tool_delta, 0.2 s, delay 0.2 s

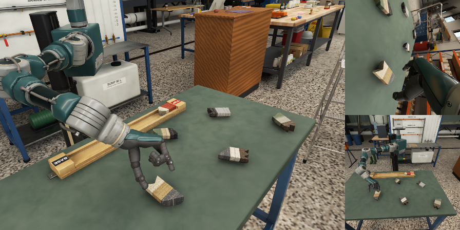R -49 416 435, 37 84 -40, 73 1 69, 49, tips 15 3 124, 15 90 125, 6 44 74, -10 40 66, -22 39 59. Base. Camera 504, -1 49 87, 100 3 0

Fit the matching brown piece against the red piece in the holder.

R527511535500500500499t500500500m500500499r500500500l501500499 B500500500
